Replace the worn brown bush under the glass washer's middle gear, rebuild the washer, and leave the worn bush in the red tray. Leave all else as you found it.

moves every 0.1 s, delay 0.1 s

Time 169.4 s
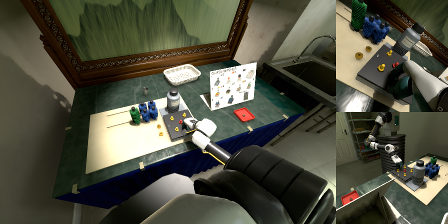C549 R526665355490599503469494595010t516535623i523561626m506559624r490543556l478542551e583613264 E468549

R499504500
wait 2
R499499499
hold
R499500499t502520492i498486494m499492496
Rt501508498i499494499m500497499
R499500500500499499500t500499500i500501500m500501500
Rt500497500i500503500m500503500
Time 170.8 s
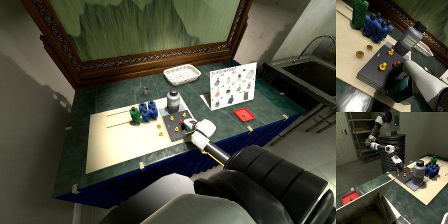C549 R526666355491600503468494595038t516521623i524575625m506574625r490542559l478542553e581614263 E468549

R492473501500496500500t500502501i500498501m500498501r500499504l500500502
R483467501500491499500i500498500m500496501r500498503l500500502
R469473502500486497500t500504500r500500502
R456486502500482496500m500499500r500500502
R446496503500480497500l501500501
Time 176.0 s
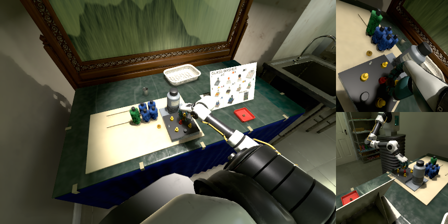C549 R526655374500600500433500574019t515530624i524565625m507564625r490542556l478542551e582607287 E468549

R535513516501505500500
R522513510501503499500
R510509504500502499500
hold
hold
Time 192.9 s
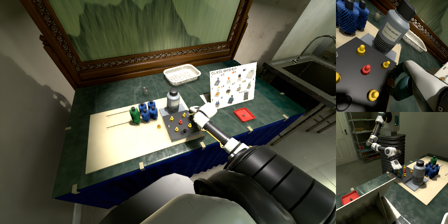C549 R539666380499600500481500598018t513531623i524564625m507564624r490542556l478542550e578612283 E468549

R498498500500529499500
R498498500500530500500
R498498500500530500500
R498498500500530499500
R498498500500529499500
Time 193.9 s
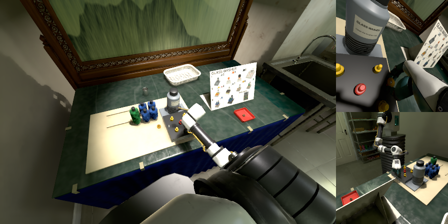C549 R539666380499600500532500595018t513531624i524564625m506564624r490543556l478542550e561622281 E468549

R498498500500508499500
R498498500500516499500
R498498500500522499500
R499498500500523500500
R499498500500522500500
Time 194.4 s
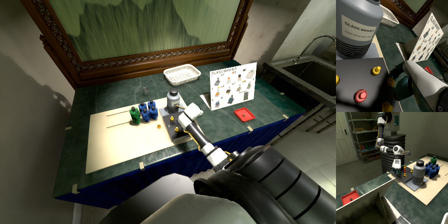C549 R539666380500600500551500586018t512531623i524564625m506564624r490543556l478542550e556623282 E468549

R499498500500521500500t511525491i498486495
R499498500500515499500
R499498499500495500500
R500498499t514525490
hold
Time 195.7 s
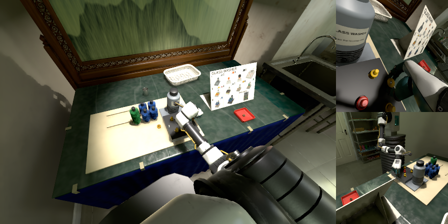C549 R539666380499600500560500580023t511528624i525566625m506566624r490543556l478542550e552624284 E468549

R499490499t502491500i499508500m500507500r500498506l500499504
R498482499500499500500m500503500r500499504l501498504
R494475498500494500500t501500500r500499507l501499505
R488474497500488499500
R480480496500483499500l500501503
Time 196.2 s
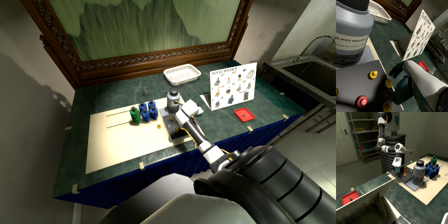C549 R538660380499600500558500581044t514517624i524576625m506576625r490541562l479539556e553624285 E468549

R474487495500480500500r500500502l500500502
R470493495500479500500
R469496495500479500500
R468498495500479500500
R469499495500479500500
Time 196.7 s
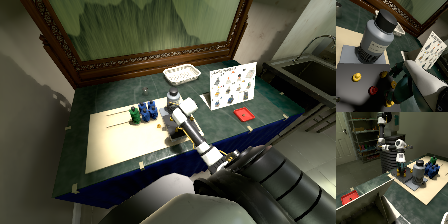C549 R527655378500600500530500595043t515518624i524576625m506576625r490540566l479539559e551625283 E468549

R468499494500479501500
R469498495500479501500
R468498494500479501500
R469498495501479500500
R468499494500480500500
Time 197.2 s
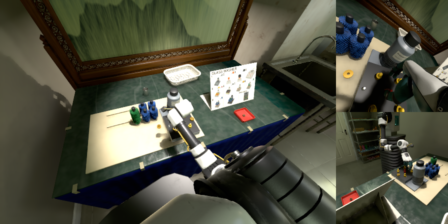C549 R512655376500600500495500600043t515518624i524576625m506576625r490540566l479539559e544627281 E468549

R468499495500479500500
R469500494500479500500
R470502495500479500500
R470505495500480500500
R471509495500480501500
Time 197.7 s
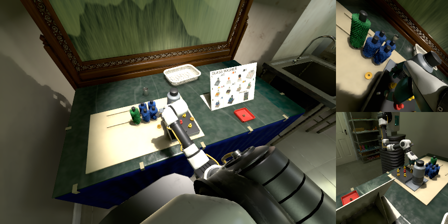C549 R497655374501600500462500592043t515518624i524576625m506576625r490540566l479539559e536628281 E468549

R473512495500479501500
R475516495500479500500
R479519496500480500500
R485521497500482500500
R492522497500488500500
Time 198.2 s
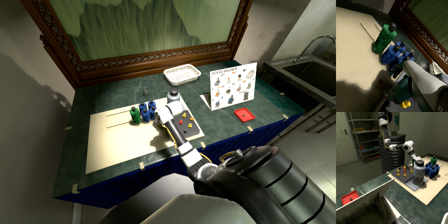C549 R485662372500600500433500574043t515518624i524576625m506576625r490540566l479539559e530627283 E468549

R496520498
R498512498
R499504499
hold
hold
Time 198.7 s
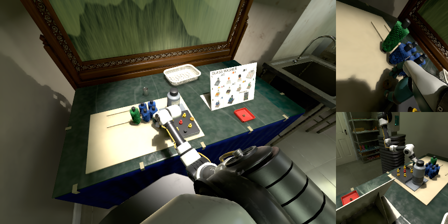C549 R482671372501600500425501566043t515518624i524576625m506576625r490540566l479539559e529627283 E468549

hold
R500503499t500505500i500495500m500496500
R500508499
R500512499
R500511499i500499500m500500501
R500507499t501507499i500497500m500497500r500500498l500501499
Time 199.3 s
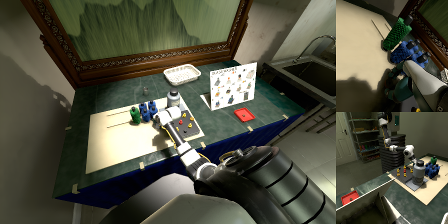C549 R483674372500600500425501567035t515522624i524571625m506572625r490540566l479539559e529627283 E468549

Rt500501500i500499500m500499500r500500499l500501500
Rt500507499i500495499m500496499r500500498l500500499
Rt499497501i500501500m500500501r500500501l500500501
Rt500497501m500500501
Rt500501501i500497501m500491501
Rt500504500i500491500m500494499
Rt500505500i500495500m500494499
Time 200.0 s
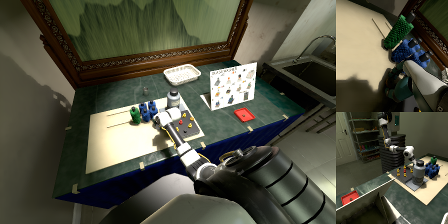C549 R483676372500600500425500567030t515524624i524569625m506569626r490540566l478539560e529627283 E468549

Rt500501500i500495500
Rt501507498i500498499m500496499r500500499l501500499
Rt501513496i499495498m500493498r500500497l501500497
Rt502518495i499493498m500491497
Ri499493498r500500497
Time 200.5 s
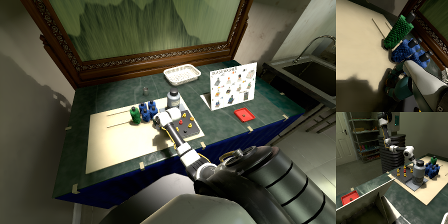C549 R483676372500600500425500567021t515528624i524563625m506564625r490541565l479539559e529627283 E468549

Ri499492498r500500497l501500498
Rm499490496l501500498
R499494499t501516495r500500497l500500498
R499486499r500500497l500500498
R500477499500498501500
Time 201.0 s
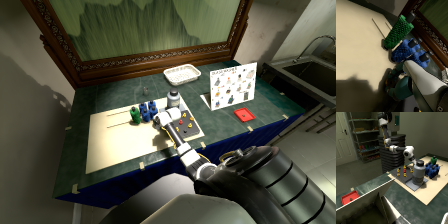C549 R483675372500600500425500567019t516529624i524563625m506563625r490540561l479540555e529627283 E468549

R501469499500495501500r500501497l500501498
R503470499500491500500
R505475498501485500500
R507483497500481500500r499501499l500501499
R509487497500480500500
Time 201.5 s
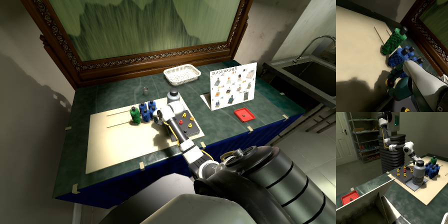C549 R484664371500600500418500558019t516529624i524563625m506563625r490541557l479540552e533626286 E468549

R510488497500480500500
R511490496500480500500t500516495r500502499l500501499
R513492496500479500500
R513493495499479500500
R514494496499479500500
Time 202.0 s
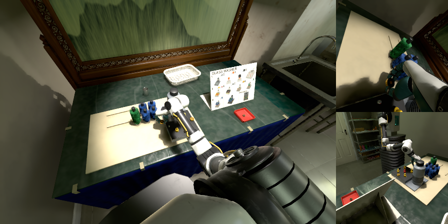C549 R489659370500600501404500527019t515529624i524563625m506563625r490543556l478542551e542623293 E468549

R513495496500480500500
R514497495500480500500
R514498495500480500500
R514499495500480500500
R513501496500480500500
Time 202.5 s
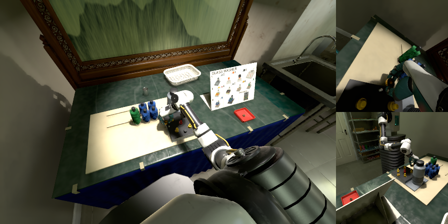C549 R495658368500600501400500493019t515529624i524563625m506563625r490543556l478542551e548618299 E468549

R511502496500483500500
R507504497500488500500
R503504497499493500500
hold
R500499499
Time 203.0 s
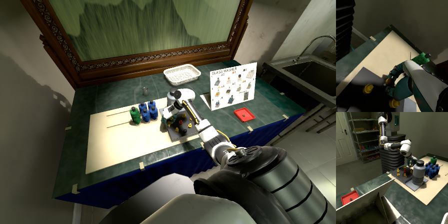C549 R500660367499600500405499469019t515529624i524563625m506563625r490543556l478542551e548616303 E468549

hold
hold
R499499499502500500500
R499501498
R499502498502500500500
R500503498
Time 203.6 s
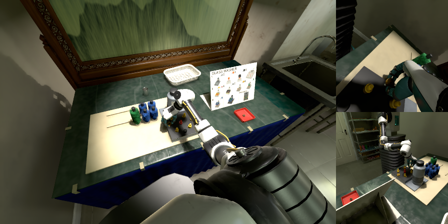C549 R500661367499600501405500468019t515529624i524563625m506563625r490543556l478542551e548616302 E468549

R500504499
R500505499
R499504499
R500504499500501500500
R500503499500507500500
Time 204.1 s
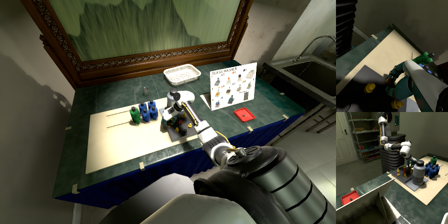C549 R500664367499600502405500469019t515529624i524563625m506563625r490543556l478542551e547617302 E468549

R500501499500517500500
R500500499501531500500
R500499499501544500500t502516495i498492497m500491496
R500499499501551500500
R500498499500550500500
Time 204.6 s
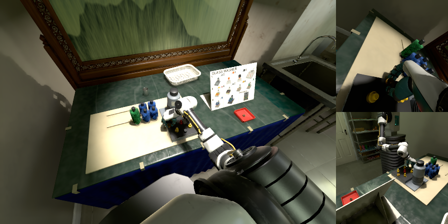C549 R500665367500600502401500513019t515529624i524563625m506564625r490543556l478542551e553620294 E468549

R500498499500533500500
R500498499501515500500
hold
hold
hold
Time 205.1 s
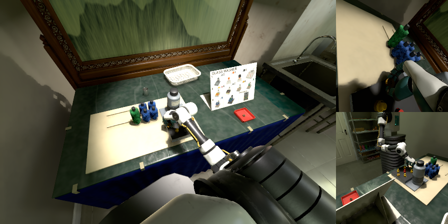C549 R500665367501600502413499550019t515529624i524563625m506564625r490543556l478542551e554624284 E468549

Rt501508498i499495499m500495498
Rt499500500i500499500m500499500
Rt500498500i500502500m500502500
Rt500496500i500504500m500504500
Rt500490500i500511500m500511499r500499502l500499501
R499499499t500490500i499512499m500512499r500496504l501498505
Ri500508500m500507500r500499505l500499503
Rr500499503l501498505
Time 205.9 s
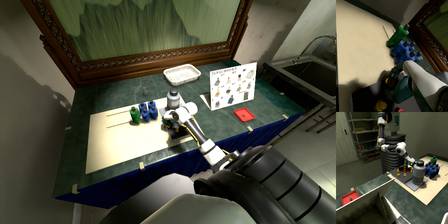C549 R500665367501600503413500549042t515519624i524576625m507576625r490541559l478541554e554624284 E468549

Rr500501504l500500503
Ri500499500
Rr500501503l500500502
Rr500500502
R497498504499500500500
R494498512498500501500r500499501l501500501
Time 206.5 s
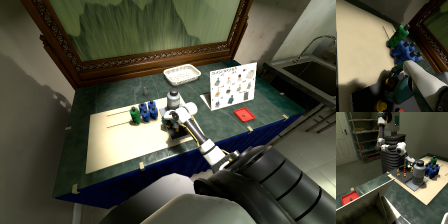C549 R500665367501600503413500549045t515517624i524576625m507577625r490542564l478540558e554624284 E468549

R489498511498500501500r500499501
R486498499
R483498489l500499501
R479498489t502504501r500500501
R478498498t504507501
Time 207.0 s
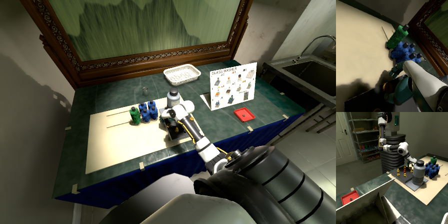C549 R495665368500600500413500549050t512511624i524576625m507577625r490540565l479539559e548625285 E469549

R480498510t504511500
R488499518t502514500
R499499522t498514499
R510499518t494508499
R518499509t496502499
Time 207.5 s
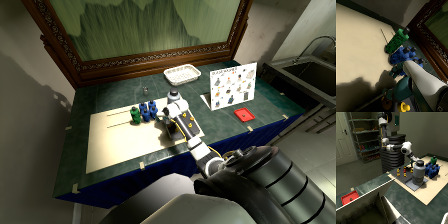C549 R489665373500600500413500549041t519521625i524576625m507577625r490540566l478539560e540625289 E469549

R519498498t497497500
R516498488t499494500
R509499481t500491501
R499500478t502491501
R489500480t506491501
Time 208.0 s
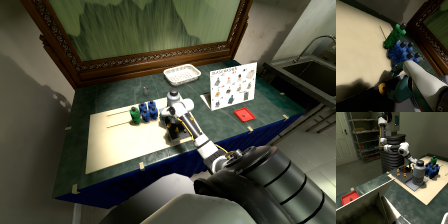C549 R496664372500600501413500549039t510523623i524576625m507577625r490540566l478539560e548623288 E468549

R480499486t509496501
R478498498t510502501
R480498509t508507501
R488499517t504511500
R498498521t499512500
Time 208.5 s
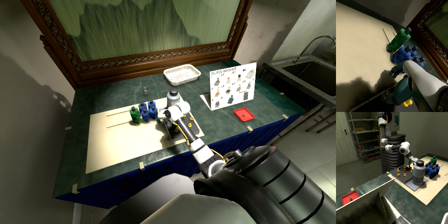C549 R490665369500600500413500549054t520508625i524576625m507577625r490540566l478539560e542626286 E468549

R509498518t495510499
R518499511t493505499
R521500500t491500500
R518500489t491495500
R511500481t493490501
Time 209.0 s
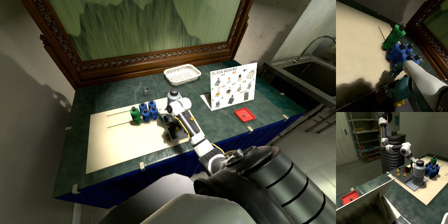C549 R494665375500600500413500550033t519528623i524576625m507577625r490540566l478539560e545623291 E469549

R500500477t497487501
R490500479t502487502
R480499486t508491502
R477499497t512498502
R479499509t512506501
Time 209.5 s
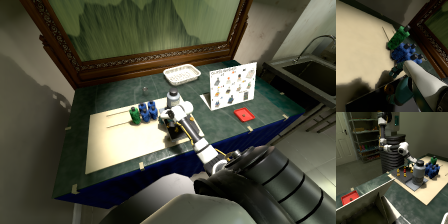C549 R494665368500600500413500549053t506508624i524576625m507577625r490540566l478539560e546625285 E468549

R487499517t508513500
R498498521t502516500
R509498518t496515499
R518499512t494510499
R522499501t491502500
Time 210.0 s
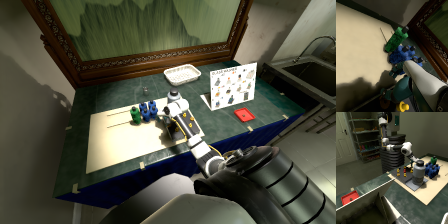C549 R490665374500600500413500550041t526521624i524576625m507577625r490540566l478539560e541624290 E469549

R523500489t490497501
R520500481t490491502
R515501476t495486502
R508500479t500486502
Rt502492501
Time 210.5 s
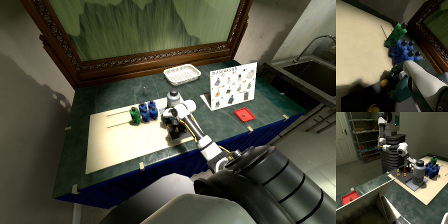C549 R499665370500600500413500549039t511523624i524576625m507577625r490540566l478539560e552623286 E468549

R500498496t503498500
Rt503501500
hold
hold
hold
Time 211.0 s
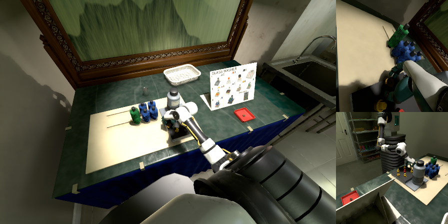C549 R500665367500600500413500549045t514517625i524576625m507577625r490540566l478539560e554623284 E468549

R495499507
R490499513t501500500
R485499506
R484498493
R480498489
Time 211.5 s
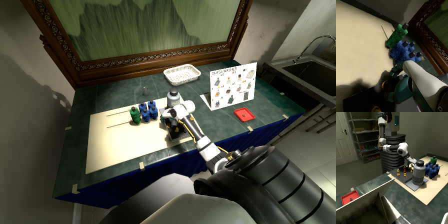C549 R497665370500600500413500549046t514515625i524576625m507577625r490540566l478539560e550624287 E468549

R478498493t504506500
R478498504t504510500
R483498514t502514499
R494498521t499514499
R505499521t496510499
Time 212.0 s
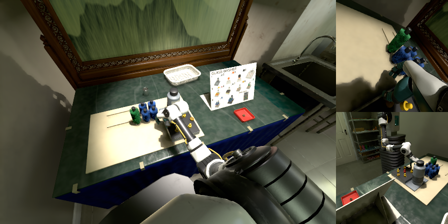C549 R489665371500600500413500549044t520518624i524576625m507577625r490540566l478539560e541626287 E468549

R515499513t497502500
R519499503t497497500
R518498492t499495500
R514499484t500492501
R503499479t501492501
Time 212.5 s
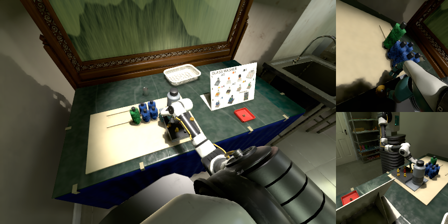C549 R495665374500600501413500549038t513523623i524576625m507577625r490540566l478539560e545623290 E468549

R494499478t504491501
R484499483t507494501
R478499492t510500501
R478498504t509505500
R483498514t506510500
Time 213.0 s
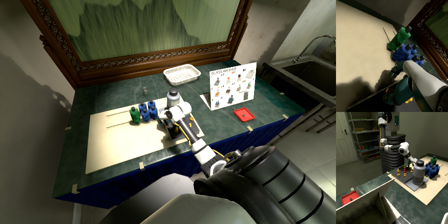C549 R491666368500600500413500549055t516506625i524576625m507577625r490540566l478539560e544626285 E468549

R494498520t501512500
R504498520t496512500
R516499517t494508499
R523499510t492502499
R526500496t491498500
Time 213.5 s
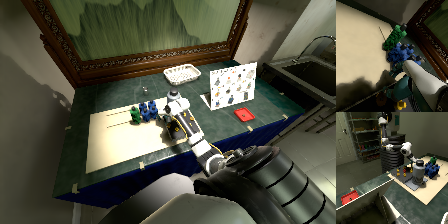C549 R493665375500600500413500550037t521525624i524576625m507577625r490540566l478539560e542624291 E469549

R522499482t493494501
R514498475t497495501
R506497476t500496500
R501498484t502497500
hold
